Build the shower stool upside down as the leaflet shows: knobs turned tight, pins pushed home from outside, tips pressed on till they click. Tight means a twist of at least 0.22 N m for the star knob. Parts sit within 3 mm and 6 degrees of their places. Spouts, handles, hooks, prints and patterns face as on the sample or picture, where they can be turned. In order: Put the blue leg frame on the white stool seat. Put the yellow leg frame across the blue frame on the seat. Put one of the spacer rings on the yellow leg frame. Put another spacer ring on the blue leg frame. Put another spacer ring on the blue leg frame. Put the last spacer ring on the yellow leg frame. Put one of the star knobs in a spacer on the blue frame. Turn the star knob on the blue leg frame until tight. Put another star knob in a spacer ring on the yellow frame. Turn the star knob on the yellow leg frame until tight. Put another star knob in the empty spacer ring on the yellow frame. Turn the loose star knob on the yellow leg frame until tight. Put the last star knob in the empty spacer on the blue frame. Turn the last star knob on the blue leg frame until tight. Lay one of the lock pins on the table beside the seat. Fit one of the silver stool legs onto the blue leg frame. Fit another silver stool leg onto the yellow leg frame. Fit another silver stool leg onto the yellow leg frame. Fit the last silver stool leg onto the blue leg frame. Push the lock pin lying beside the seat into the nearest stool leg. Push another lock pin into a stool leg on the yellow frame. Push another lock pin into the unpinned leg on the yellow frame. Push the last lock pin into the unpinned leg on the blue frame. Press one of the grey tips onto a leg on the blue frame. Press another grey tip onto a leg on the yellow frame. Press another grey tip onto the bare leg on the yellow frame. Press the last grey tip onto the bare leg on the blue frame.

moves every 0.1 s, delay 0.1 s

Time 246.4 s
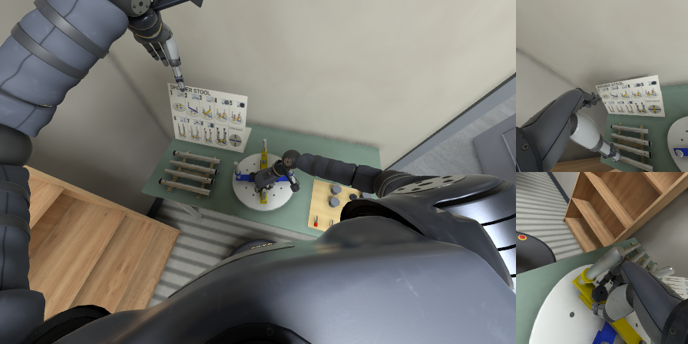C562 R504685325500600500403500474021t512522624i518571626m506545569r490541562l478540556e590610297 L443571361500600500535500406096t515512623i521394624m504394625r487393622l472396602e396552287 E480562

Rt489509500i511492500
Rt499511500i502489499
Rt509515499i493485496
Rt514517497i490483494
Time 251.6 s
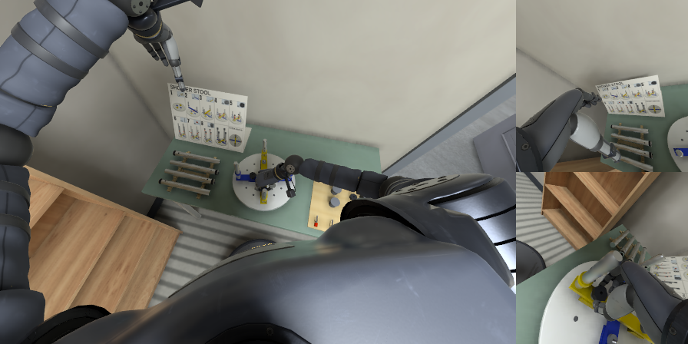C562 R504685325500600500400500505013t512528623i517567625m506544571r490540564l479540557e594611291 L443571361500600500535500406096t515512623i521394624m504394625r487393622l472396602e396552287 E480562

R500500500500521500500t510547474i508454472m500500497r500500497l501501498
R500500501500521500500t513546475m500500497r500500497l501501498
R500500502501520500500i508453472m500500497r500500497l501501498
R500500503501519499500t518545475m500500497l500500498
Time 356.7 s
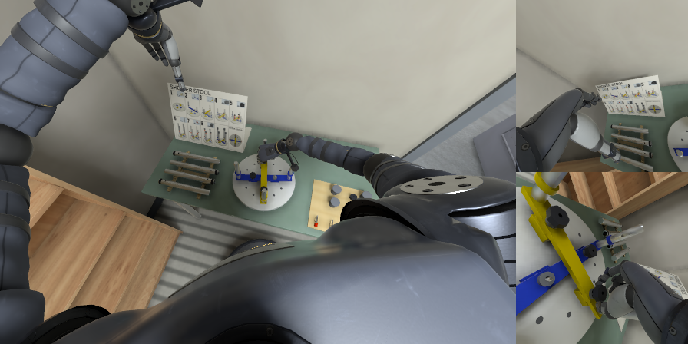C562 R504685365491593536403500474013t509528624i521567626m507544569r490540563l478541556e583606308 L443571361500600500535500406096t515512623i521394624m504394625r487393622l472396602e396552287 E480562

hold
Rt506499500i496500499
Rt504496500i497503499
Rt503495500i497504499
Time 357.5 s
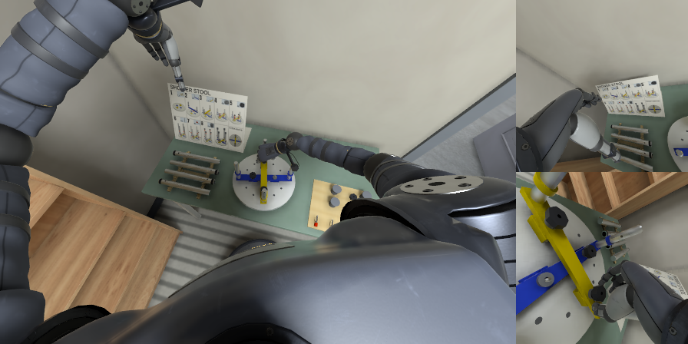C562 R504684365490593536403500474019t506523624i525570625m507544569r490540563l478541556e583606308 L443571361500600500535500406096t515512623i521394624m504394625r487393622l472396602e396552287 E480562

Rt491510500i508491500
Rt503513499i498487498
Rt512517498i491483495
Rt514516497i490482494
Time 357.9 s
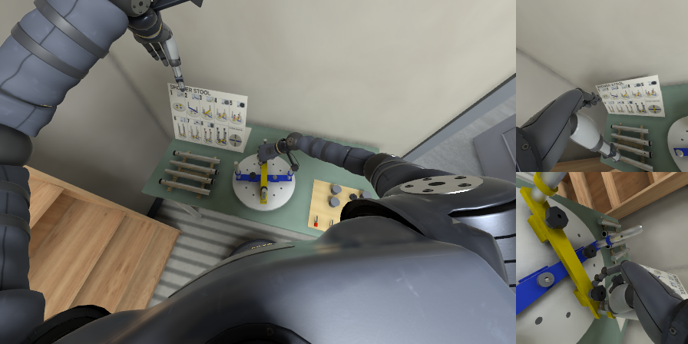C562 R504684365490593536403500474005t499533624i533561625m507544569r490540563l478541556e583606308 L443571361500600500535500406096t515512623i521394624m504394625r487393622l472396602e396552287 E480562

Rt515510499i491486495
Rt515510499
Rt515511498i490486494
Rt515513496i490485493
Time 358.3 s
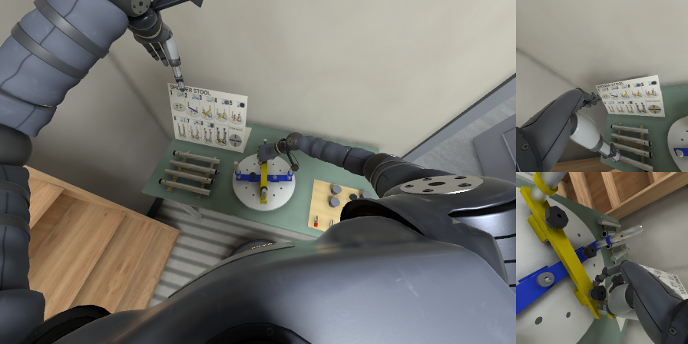C562 R504684365490593536403500474007t504531625i529562626m507544569r490540563l478541556e583606308 L443571361500600500535500406096t515512623i521394624m504394625r487393622l472396602e396552287 E480562

Rt515514495
Rt515515494i493483493
Rt515516494i494482493
hold
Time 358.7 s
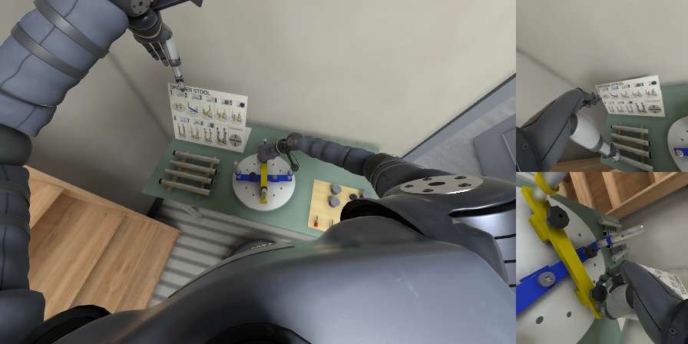C562 R504684365491593536403500474013t509528624i522567626m507544569r490540563l478541556e583606308 L443571361500600500535500406096t515512623i521394624m504394625r487393622l472396602e396552287 E480562

R500500500
Rt504497500i497502499
Rt504494501i498504500
Rt501495501i500504500
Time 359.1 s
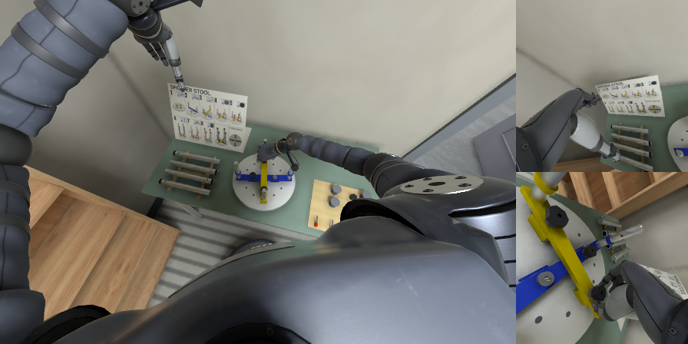C562 R504684365491593536403500474016t515525624i515569625m507544569r490540563l478541556e583606308 L443571361500600500535500406096t515512623i521394624m504394625r487393622l472396602e396552287 E480562

Rt493498500i507501500
Rt485503500i514497500
Rt482507500i517493500
Rt487509500i511491500
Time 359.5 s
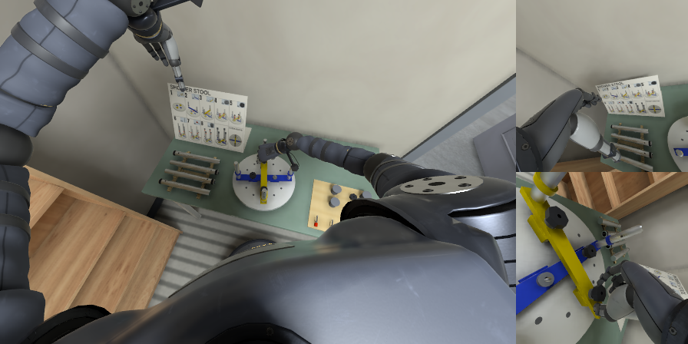C562 R504684365490593536403500474017t503524625i529568626m507544569r490540563l478541556e583606308 L443571361500600500535500406096t515512623i521394624m504394625r487393622l472396602e396552287 E480562

Rt498512499i502489498
Rt509516498i493485496
Rt514517497i490482494
Rt515510499i491485495
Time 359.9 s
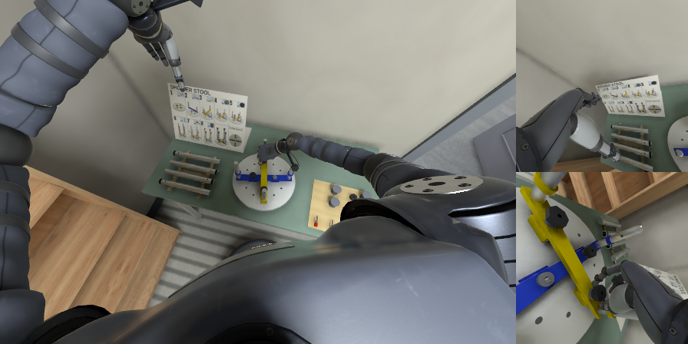C562 R504684365490593536403500474004t500534624i532561625m507544569r490540563l478541556e583606308 L443571361500600500535500406096t515512623i521394624m504394625r487393622l472396602e396552287 E480562

Rt515510499
Rt515511498i491486494
Rt514512497i490485494
Rt514513495i490485493
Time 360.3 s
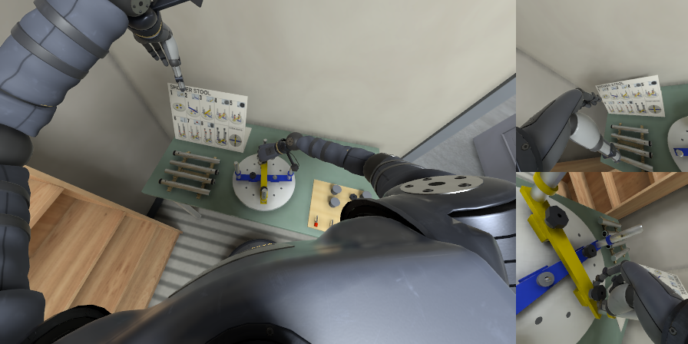C562 R504684365490593536403500474008t505531625i528563626m507544569r490540563l478541556e583606308 L443571361500600500535500406096t515512623i521394624m504394625r487393622l472396602e396552287 E480562

Rt514514494
Rt515516494i494482493
Ri495481493
Rt512518495
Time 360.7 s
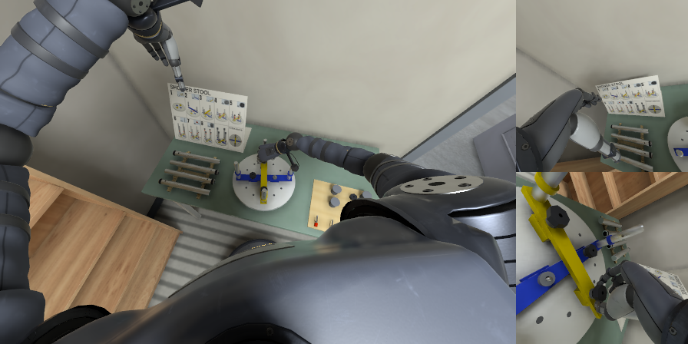C562 R504685365491593536403500474013t511527624i520567626m507544569r490540563l478541556e583606308 L443571361500600500535500406096t515512623i521394624m504394625r487393622l472396602e396552287 E480562

Rt505498500i496500499
Rt503495500i498503500
Rt502495500i499504500
Rt496497500i505502500
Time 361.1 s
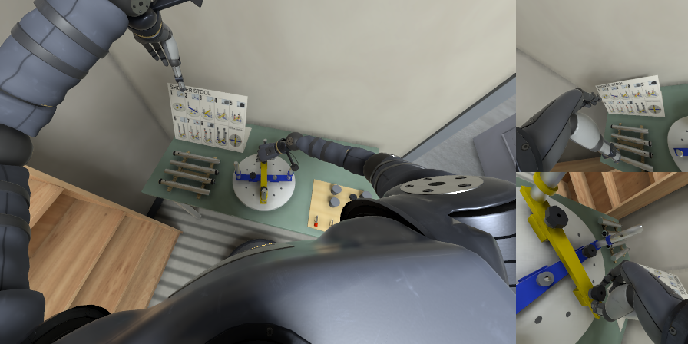C562 R504684365491593536403500474018t517524624i514569625m507545569r490540563l478541556e583606308 L443571361500600500535500406096t515512623i521394624m504394625r487393622l472396602e396552287 E480562

Rt487501500i512499500
Rt482506500i517494500
Rt484508500i514492500
Rt494510500i506490499
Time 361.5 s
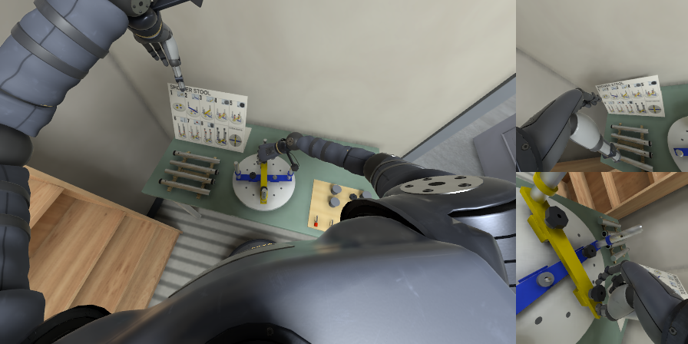C562 R504684365490593536403500474014t499526624i531566626m507545569r490540563l478541556e583606308 L443571361500600500535500406096t515512623i521394624m504394625r487393622l472396602e396552287 E480562

Rt505514499i496487497
Rt513517498i491483495
Rt516511499i491485495
hold
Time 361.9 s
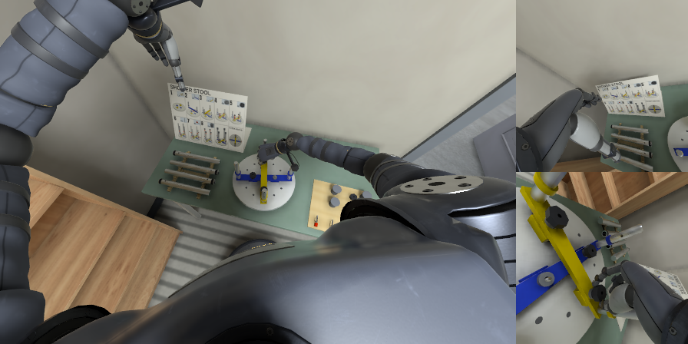C562 R504684365490593536403500474005t500533624i532561626m507545569r490540563l478541556e583606308 L443571361500600500535500406096t515512623i521394624m504394625r487393622l472396602e396552287 E480562

Rt515510498i491485494
Rt514512497i490485494
Rt513513495i490485493
Rt514514495i491484493
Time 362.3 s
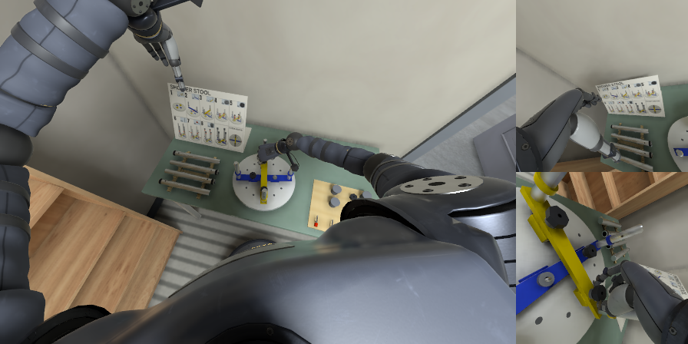C562 R504685365491593536403500474010t505529624i526565626m507545569r490540563l478541556e583606308 L443571361500600500535500406096t515512623i521394624m504394625r487393622l472396602e396552287 E480562

Rt514516494i493483493
Rt514517494i495481493
hold
Rt505499500i496499499
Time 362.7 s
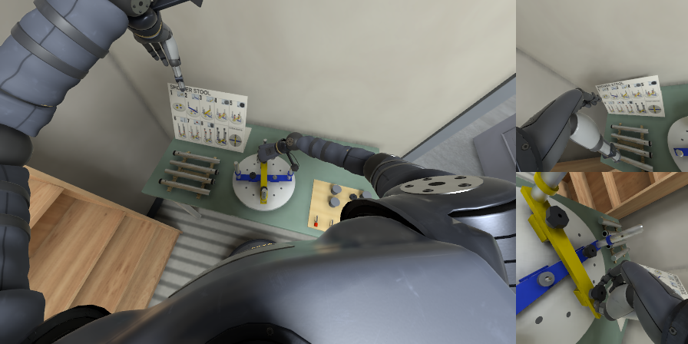C562 R504684365491593536403500474014t513527624i517567626m507545569r490540563l478541556e583606308 L443571361500600500535500406096t515512623i521394624m504394625r487393622l472396602e396552287 E480562

Rt504496500i497502499
Rt503495500i498504499
Rt499496500i502503500
Rt491499500i509501500
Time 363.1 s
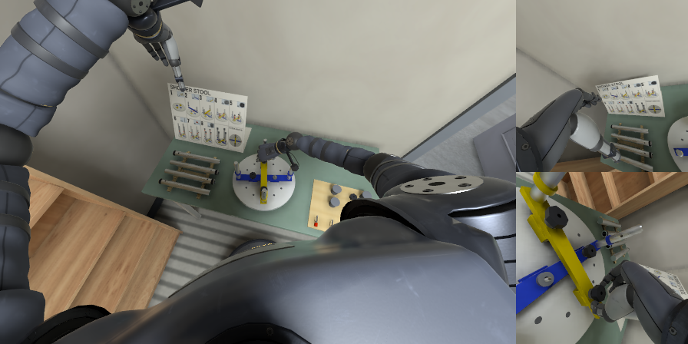C562 R504684365490593536403500474021t516522624i515571625m507545569r490540563l478541556e583606308 L443571361500600500535500406096t515512623i521394624m504394625r487393622l472396602e396552287 E480562

Rt484504500i516496500
Rt482508500i516492500
Rt489510500i509491500
Rt501512500i500488499
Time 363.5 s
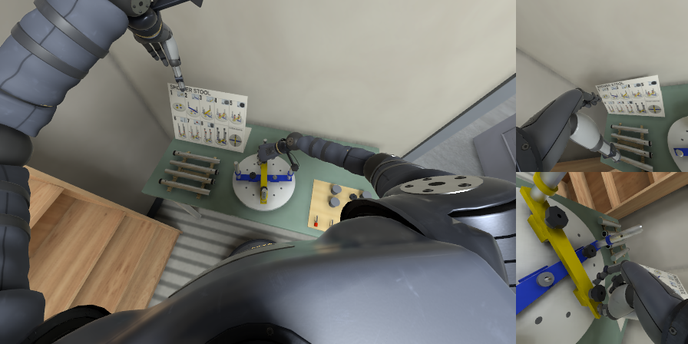C562 R504684365490593536403500474014t499526624i532566625m507545569r490540563l478541556e583606308 L443571361500600500535500406096t515512623i521394624m504394625r487393622l472396602e396552287 E480562

Rt511516499i493484496
Rt514517498i490482494
Rt515511499i491485495
Ri491486494
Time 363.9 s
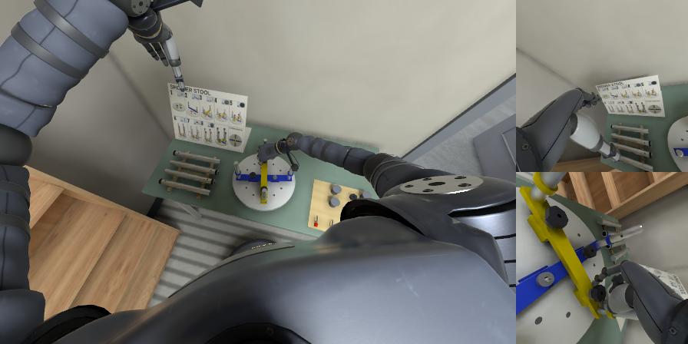C562 R504684365490593536403500474005t500533624i532561626m507545569r490540563l478541556e583606308 L443571361500600500535500406096t515512623i521394624m504394625r487393622l472396602e396552287 E480562

Rt515511497i490485494
Rt515512496i490485493
Rt515513495i491484493
Rt515515495i493483493
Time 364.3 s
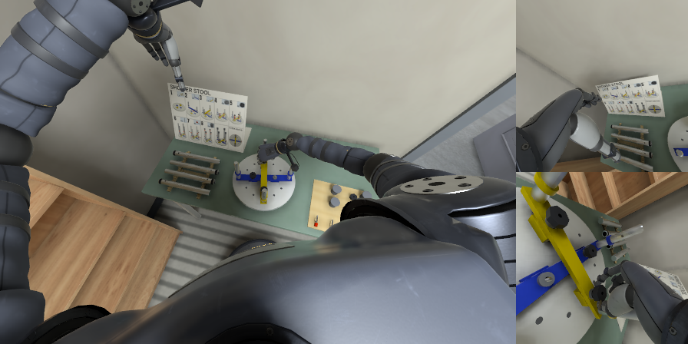C562 R504685365491593536403500474010t505530624i526565626m507545569r490540563l478541556e583606308 L443571361500600500535500406096t515512623i521394624m504394625r487393622l472396602e396552287 E480562

Ri493482493
Rt514517494
Ri497480494
Rt506498500i498501500
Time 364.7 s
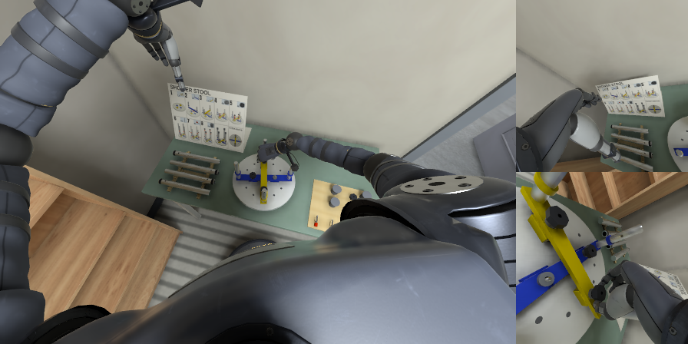C562 R504684365491593536403500474014t514527624i516567626m507544569r490540563l478541556e583606308 L443571361500600500535500406096t515512623i521394624m504394625r487393622l472396602e396552287 E480562

Rt504495500i499504499
Rt501495500
Rt494497500i506502500
Rt486501500i513498500
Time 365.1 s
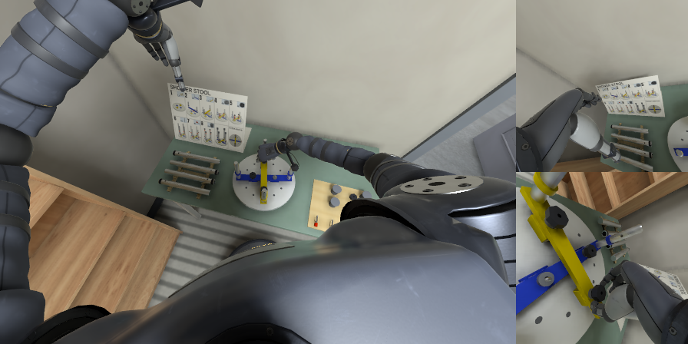C562 R504684365490593536403500474020t517522624i515571625m507545569r490540563l478541556e583606308 L443571361500600500535500406096t515512623i521394624m504394625r487393622l472396602e396552287 E480562

Rt482506500i517493500
Rt486509500i513491500
Rt496511500i504490499
Rt507515499i495486497
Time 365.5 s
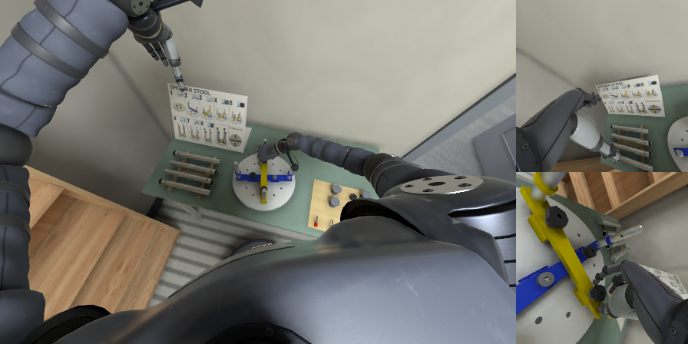C562 R504684365490593536403500474009t498530624i533563625m507545569r490540563l478541556e583606308 L443571361500600500535500406096t515512623i521394624m504394625r487393622l472396602e396552287 E480562

Rt513517498i490482495
Rt515511499i491485495
R500501500i491485495
Rt515511498i491485494
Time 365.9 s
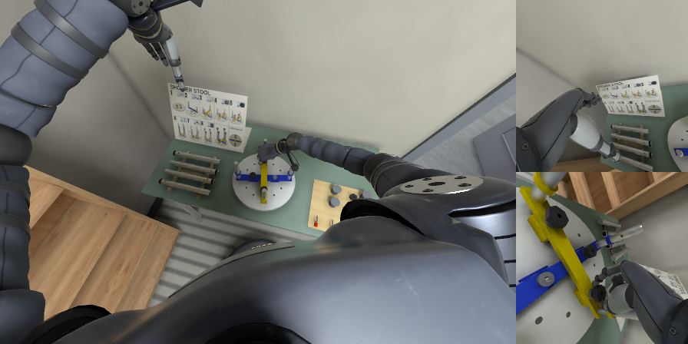C562 R504684365490593536403500474006t502532625i531562626m507545569r490540563l478541556e583606308 L443571361500600500535500406096t515512623i521394624m504394625r487393622l472396602e396552287 E480562

Rt514512496i490485493
Rt514513495i490485493
Rt514515495i491484493
Rt514516494i493483493
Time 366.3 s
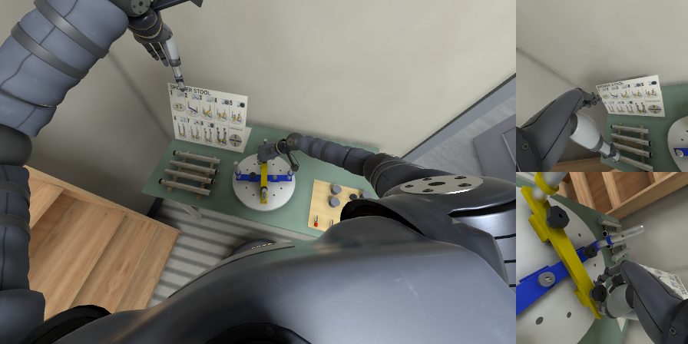C562 R504685365491593536403500474012t507528624i523566626m507545569r490540563l478541556e583606308 L443571361500600500535500406096t515512623i521394624m504394625r487393622l472396602e396552287 E480562

Rt514518494i495481493
hold
Rt506499500i497500499
Rt504496500i498503500
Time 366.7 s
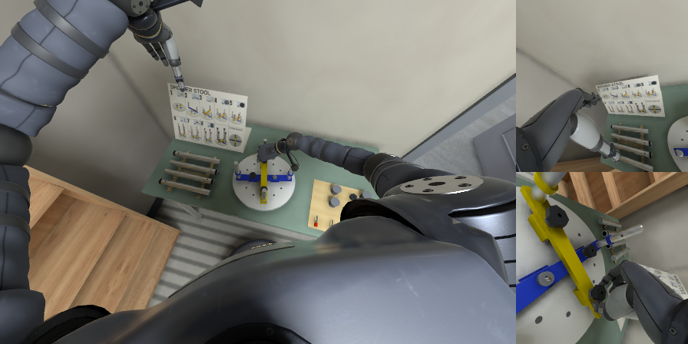C562 R504684365491593536403500474015t515526624i516568626m507545569r490540563l478541556e583606308 L443571361500600500535500406096t515512623i521394624m504394625r487393622l472396602e396552287 E480562

Rt503495500i499504500
Rt497496500i503502500
Rt488499500i510500500
Rt482505500i516495500
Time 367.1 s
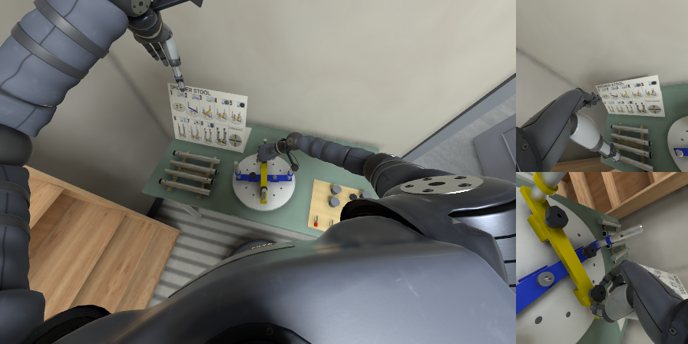C562 R504684365490593536403500474021t515521624i517571626m507545569r490540563l478541556e583606308 L443571361500600500535500406096t515512623i521394624m504394625r487393622l472396602e396552287 E480562

Rt483509500i516492500
Rt492510500i508490499
Rt503513500i498487498
Rt512516498i491484495
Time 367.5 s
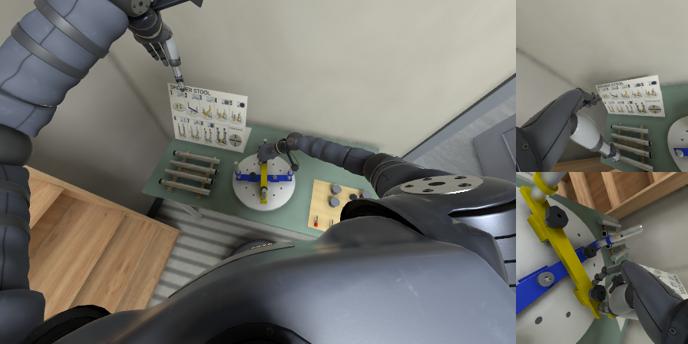C562 R504684365490593536403500474006t498532624i533562625m507545569r490540563l478541556e583606308 L443571361500600500535500406096t515512623i521394624m504394625r487393622l472396602e396552287 E480562

Rt513516497i489482494
Rt515511499i491486495
Rt515510498
Rt515511498i491485494
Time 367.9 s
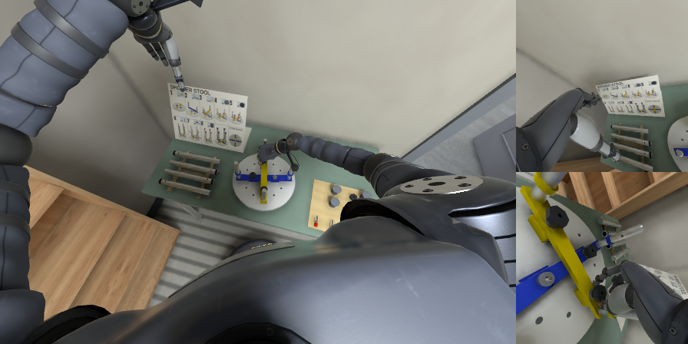C562 R504684365490593536403500474006t503532624i530562626m507545569r490540563l478541556e583606308 L443571361500600500535500406096t515512623i521394624m504394625r487393622l472396602e396552287 E480562

Rt515512496i491485493
Rt515514495i491484493
Rt515515495i493483493
Rt515516494i494482493
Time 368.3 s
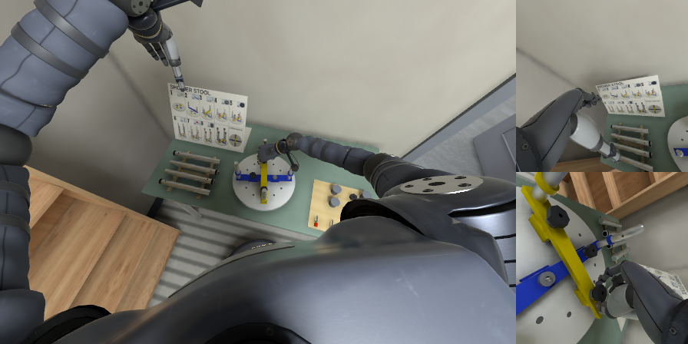C562 R504685365491593536403500474012t508528624i522567626m507545569r490540563l478541556e583606308 L443571361500600500535500406096t515512623i521394624m504394625r487393622l472396602e396552287 E480562

hold
hold
Rt504497500i497501499
Rt503494500i497504499
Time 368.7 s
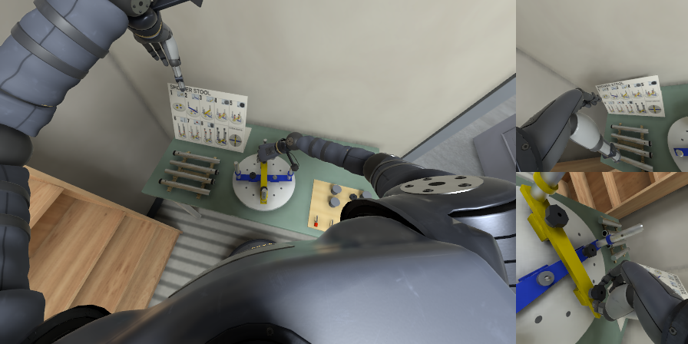C562 R504684366491593536403500474015t514526624i517568626m507545569r490540563l478541556e583606308 L443571361500600500535500406096t515512623i521394624m504394625r487393622l472396602e396552287 E480562

Rt501495500i499504499
Rt493498500i507502500
Rt485503500i514497500
Rt482508500i517492500
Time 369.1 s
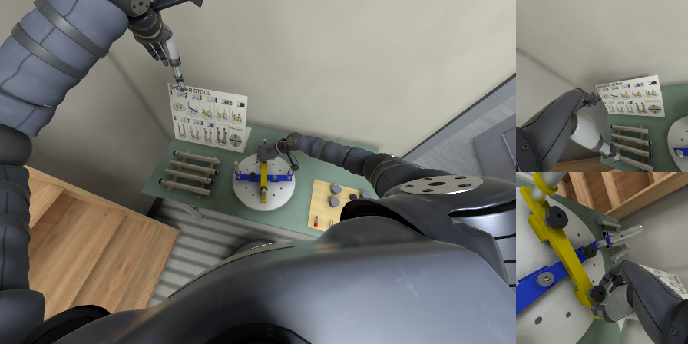C562 R504684365490593536403500474021t509522624i522571625m507545569r490540563l478541556e583606308 L443571361500600500535500406096t515512623i521394624m504394625r487393622l472396602e396552287 E480562

Rt487509500i511491500
Rt498511500i502489499
Rt509515499i494485497
Rt514517498i490482495
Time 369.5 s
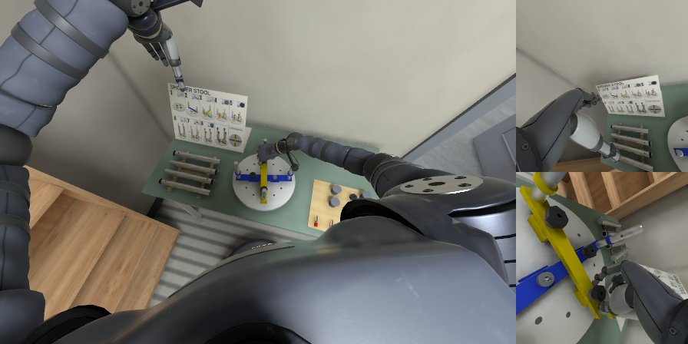C562 R504684365490593536403500474006t499532624i533561625m507545569r490540563l478541556e583606308 L443571361500600500535500406096t515512623i521394624m504394625r487393622l472396602e396552287 E480562

Rt515511499i491485495
hold
Rt515511498i491485494
Rt515512496i490485493
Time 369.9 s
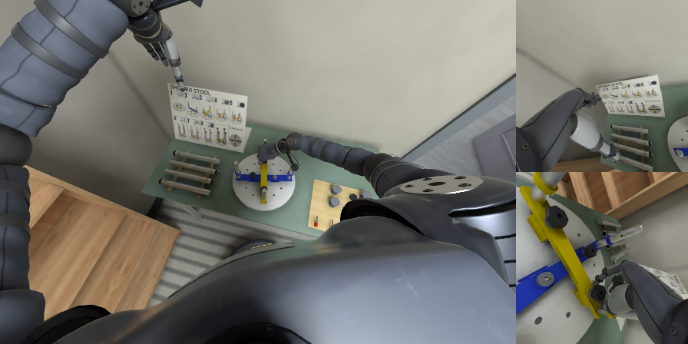C562 R504684365490593536403500474007t503531625i530562626m507545569r490540563l478541556e583606308 L443571361500600500535500406096t515512623i521394624m504394625r487393622l472396602e396552287 E480562

Rt515513495
Rt515515495i491483493
Rt515516494i493482493
Ri494481493
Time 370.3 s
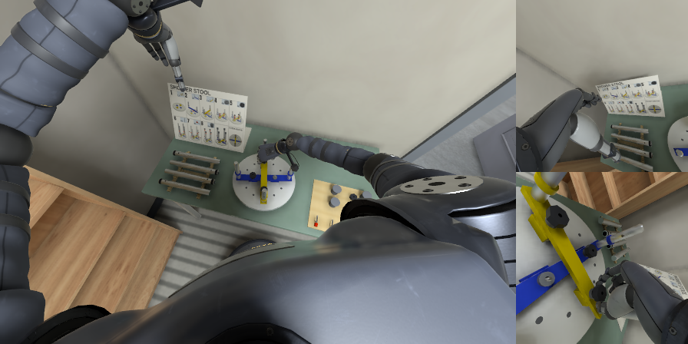C562 R504685365491593536403500474013t508528624i522567626m507545569r490540563l478541556e583606308 L443571361500600500535500406096t515512623i521394624m504394625r487393622l472396602e396552287 E480562

Rt512519494
Rt505498500i497500499
Rt504495501i499503500
Rt502495500i499504500
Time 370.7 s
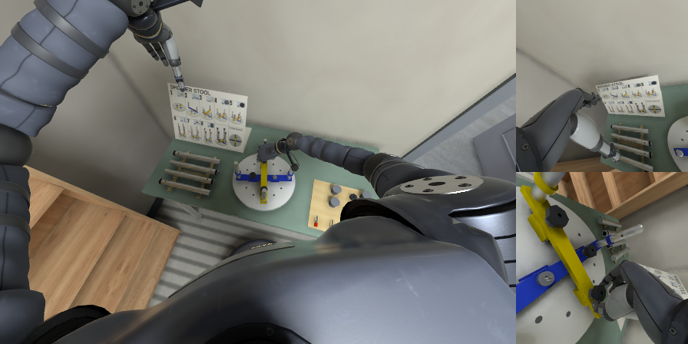C562 R504684365491593536403500474017t516524624i514569625m507545569r490540563l478541556e583606308 L443571361500600500535500406096t515512623i521394624m504394625r487393622l472396602e396552287 E480562

Rt496497500i505502500
Rt487501500i512499500
Rt482506500i517494500
Rt484509500i514492500
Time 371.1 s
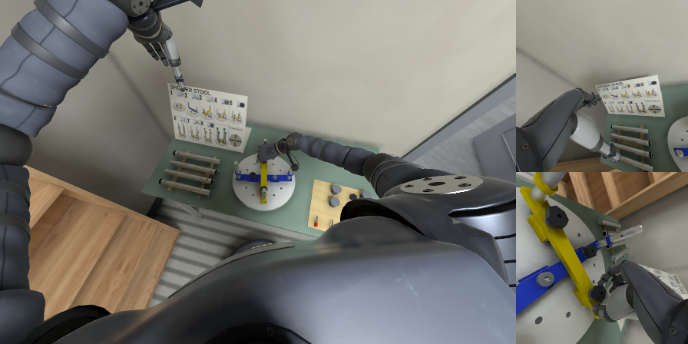C562 R504684365490593536403500474019t505523624i526569626m507545569r490540563l478541556e583606308 L443571361500600500535500406096t515512623i521394624m504394625r487393622l472396602e396552287 E480562

Rt494510500i506490499
Rt505514499i496487497
Rt513517498i491483495
Rt516511499i491485495
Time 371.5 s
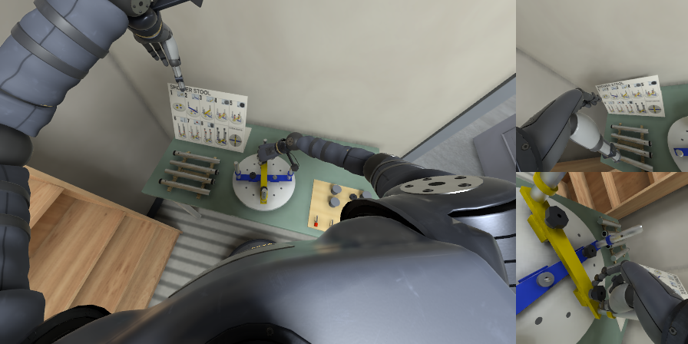C562 R504684365490593536403500474005t499533624i532562625m507545569r490540563l478541556e583606308 L443571361500600500535500406096t515512623i521394624m504394625r487393622l472396602e396552287 E480562

hold
Rt515510498i491485494
Rt514512497i490485494
Rt514513495i490485493
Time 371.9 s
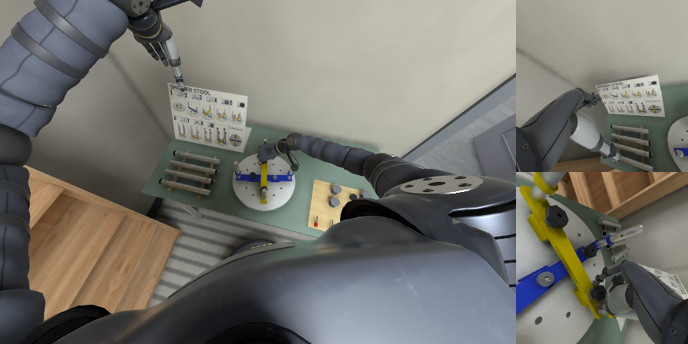C562 R504684365490593536403500474008t504531625i529563626m507545569r490540563l478541556e583606308 L443571361500600500535500406096t515512623i521394624m504394625r487393622l472396602e396552287 E480562

Rt515514495i491484493
Rt515516494i493482493
Rt514517494i495481493
Rt512518494
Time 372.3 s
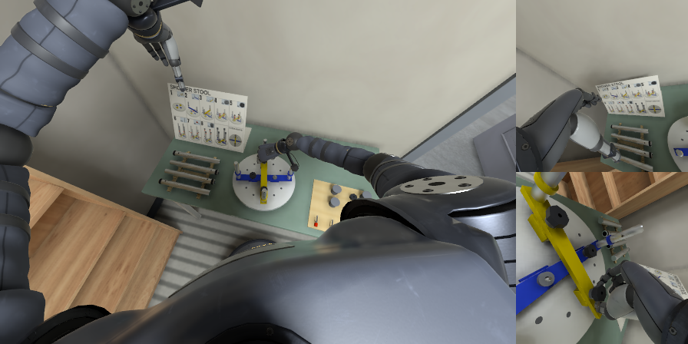C562 R504684365491593536403500474014t511527624i518567626m507545569r490540563l478541556e583606308 L443571361500600500535500406096t515512623i521394624m504394625r487393622l472396602e396552287 E480562

Rt506499500i497499499
Rt505496500i498502499
R500501499t503495500i498504499
Rt498496500i501503500
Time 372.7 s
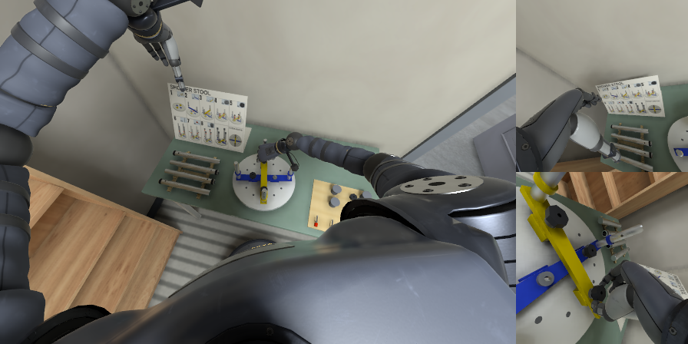C562 R504684365490593536403500474019t517523624i515570625m507545569r490540563l478541556e583606308 L443571361500600500535500406096t515512623i521394624m504394625r487393622l472396602e396552287 E480562

Rt490499500i508501500
Rt483504500i515496500
Rt483508500i517492500
Rt489510500i510491500
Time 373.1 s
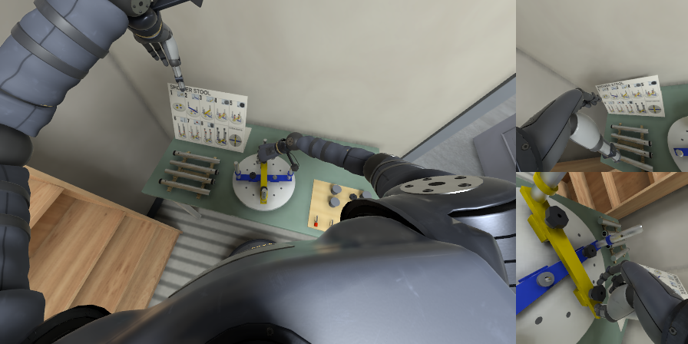C562 R504684365490593536403500474017t501525624i529568625m507545569r490540563l478541556e583606308 L443571361500600500535500406096t515512623i521394624m504394625r487393622l472396602e396552287 E480562

Rt501512500i500488499
Rt510516499i492484496
Rt514517497i490482494
Rt515511499i491485495
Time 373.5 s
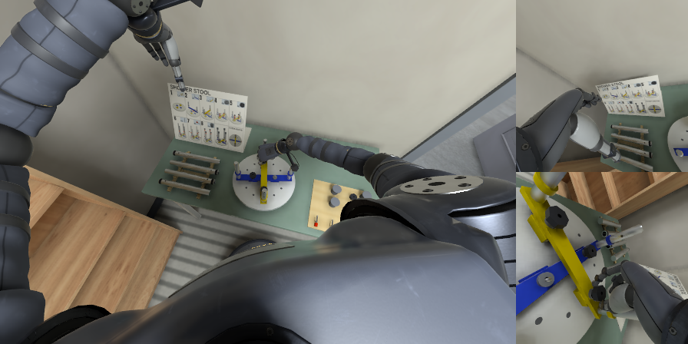C562 R504684365490593536403500474005t500533624i532561625m507545569r490540563l478541556e583606308 L443571361500600500535500406096t515512623i521394624m504394625r487393622l472396602e396552287 E480562

Rt515510499
Rt516511498i491485494
Rt515512496i491484493
Rt515513495i491484493
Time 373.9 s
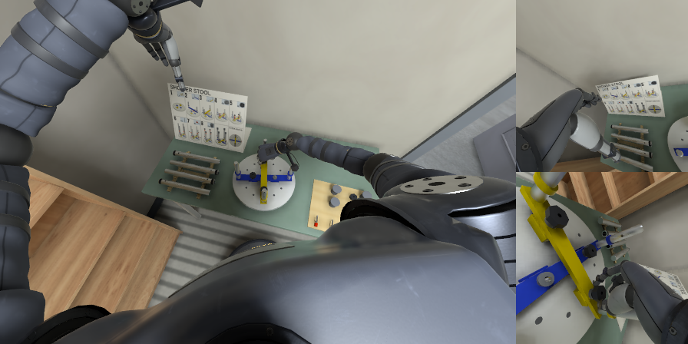C562 R504685365490593536403500474009t504530625i528564626m507545569r490540563l478541556e583606308 L443571361500600500535500406096t515512623i521394624m504394625r487393622l472396602e396552287 E480562

Rt515515495i491483493
Rt515516494
Ri495481493
Rt512519494
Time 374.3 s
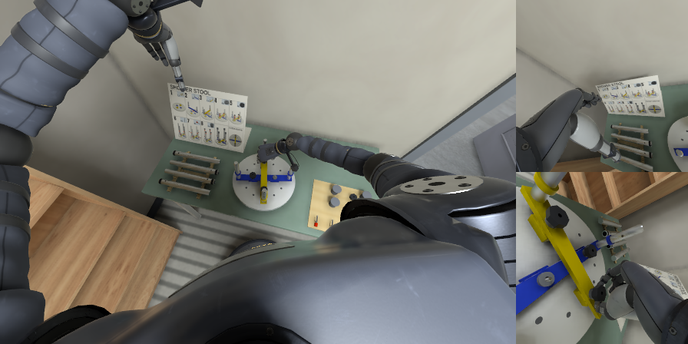C562 R504684365491593536403500474014t512527624i518567626m507545569r490540563l478541556e583606308 L443571361500600500535500406096t515512623i521394624m504394625r487393622l472396602e396552287 E480562

Rt505498500i496501499
Rt504495500i498504499
Rt502495500
Rt495497500i506502500
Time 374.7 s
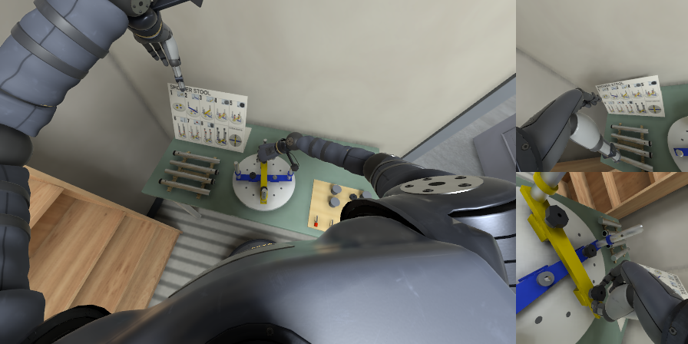C562 R504684365490593536403500474020t517523624i514570625m507545569r490540563l478541556e583606308 L443571361500600500535500406096t515512623i521394624m504394625r487393622l472396602e396552287 E480562

Rt486501500i513498500
Rt482507500i517493500
Rt486509500i513491500
Rt496511500i504490499
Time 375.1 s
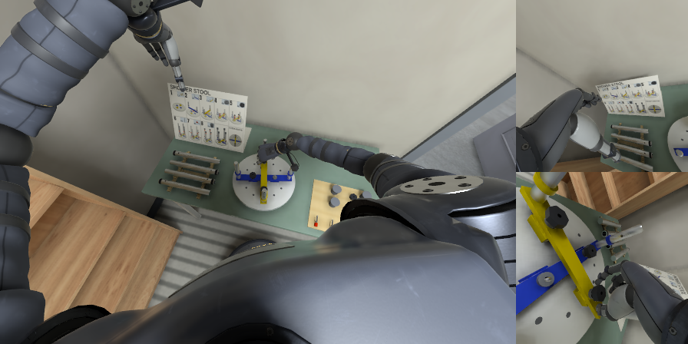C562 R504684365490593536403500474016t501525624i530567625m507545569r490540563l478541556e583606308 L443571361500600500535500406096t515512623i521394624m504394625r487393622l472396602e396552287 E480562

Rt507515499i495486497
Rt513517498i490482495
Rt515511499i491485495
R500501500
